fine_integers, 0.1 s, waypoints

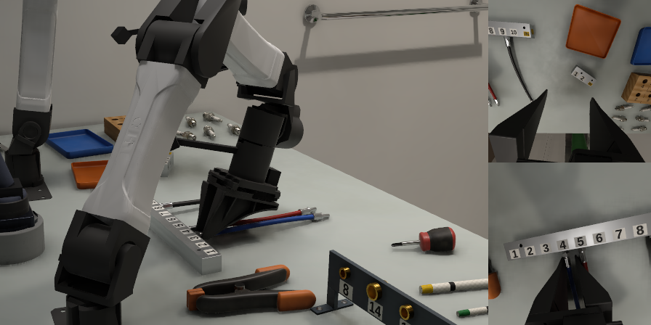R 274 -64 822, -32 -7 -94, -10 99 -4, 19. L 311 242 955, 0 2 -100, 4 100 2, 75. Camera -97 -1124 1278, 36 88 -30, 93 -37 2
27358,-6438,82163,1367,-28077,826,1925,31140,24185,95534,-580,-31387,-244,7500

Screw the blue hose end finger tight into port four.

27688,-6701,81810,2662,-26722,-7042,1928,31157,24205,95528,-567,-31390,-242,7500
